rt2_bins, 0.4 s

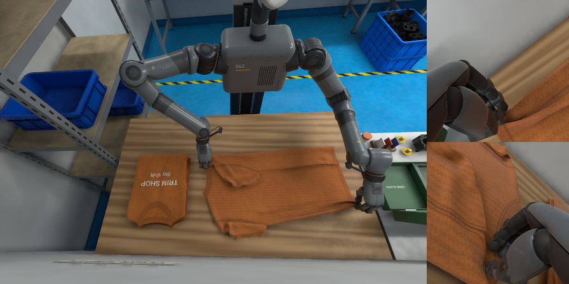R 390 -227 18, -1 0 -100, 100 1 -1, 12, tips 17 33 124, 25 62 124, 6 61 124, -14 62 121. L 609 422 67, 16 -1 -99, -99 -1 -16, 0, tips 18 -45 120, 24 -58 125, 6 -57 124, -13 -51 121. Base. Camera 782 -119 957, -48 -8 -87, -2 100 -8

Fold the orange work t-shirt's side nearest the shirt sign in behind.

0 117 126 127 128 128 128 223 128 129 127 128 128 128 128 128 128 128 128 128 128 128 128 128 128 128 255 128 128 128 128 128 128 128 128 128 128 128 128 128 128 128
